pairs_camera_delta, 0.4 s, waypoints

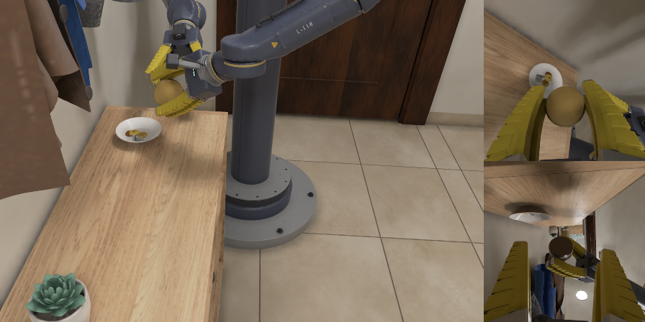R -152 -197 1143, -2 83 -56, 99 -6 -12, 110. L -182 -149 1066, -78 25 57, -18 -97 17, 63. Camera 653, 4 -80 -60

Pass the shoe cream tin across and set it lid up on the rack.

R: position x=+9 y=-37 z=+33 rotation rx=-0.3 ry=+0.1 rz=+0.0 | L: position x=-11 y=+44 z=-55 rotation rx=-11.0 ry=-10.8 rz=-4.1 grip=-13
